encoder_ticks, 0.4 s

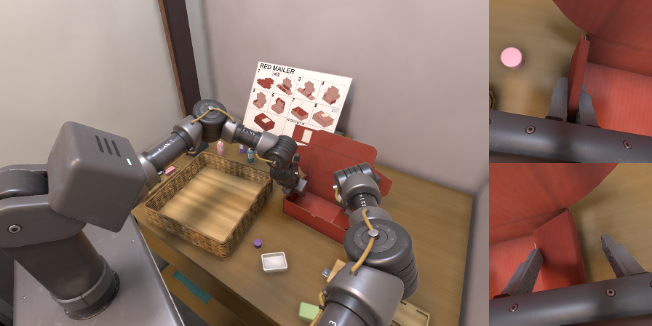R joints 96 -8 -112 48 -53 -2 -45, 741 25 64, 50 14 -85, 27 -96 0, 80. L joints 99 23 -115 87 -63 -22 -10, 681 234 32, 51 15 -85, 28 -96 0, 9. Torso joints 664. Base. Camera 132 -267 751, 42 66 -62, 82 -57 -5
3141,1958,771,2595,1439,2025,1538,80,3171,2308,738,3034,1331,1797,1930,9,664,0,0,2048

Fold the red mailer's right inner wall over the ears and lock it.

3134,1954,765,2578,1445,2031,1529,80,3156,2306,730,3027,1348,1784,1921,7,663,0,0,2048
